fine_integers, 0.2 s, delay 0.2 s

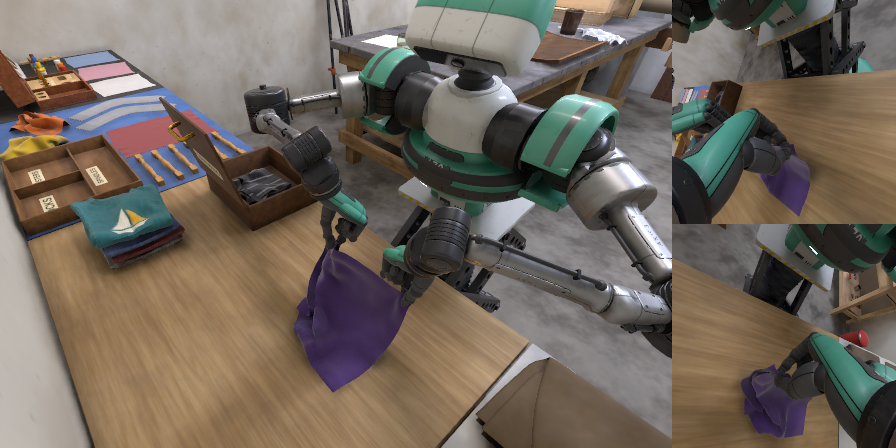R 381 -39 139, 27 -3 -96, -90 35 -27, 0, tips 15 38 124, 16 53 125, 6 45 62, -11 43 55, -23 42 51. L 378 143 126, 21 0 -98, 66 74 14, 0, tips 15 -46 121, 17 -54 124, 7 -45 63, -10 -43 56, -22 -42 51. Base. Camera 749 384 641, -51 -59 -63, -75 66 0
38127,-3929,13855,-16625,23986,-2660,0,1499,3837,12414,1645,5306,12497,641,4508,6230,-1060,4331,5517,-2258,4190,5070,37761,14335,12646,10601,27436,1176,0,1502,-4565,12095,1687,-5403,12374,670,-4502,6277,-1042,-4259,5578,-2204,-4220,5091,0,0,0

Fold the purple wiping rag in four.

37783,-3924,13456,-16652,24031,-2547,0,1794,5898,11570,2065,3312,11572,639,4507,6241,-986,4343,5563,-2211,4186,5101,37368,14286,12300,10637,27549,1103,0,2092,-7906,9928,2472,-1682,9860,663,-4465,6325,-1064,-4284,5544,-2135,-4132,5158,-6,-7,2
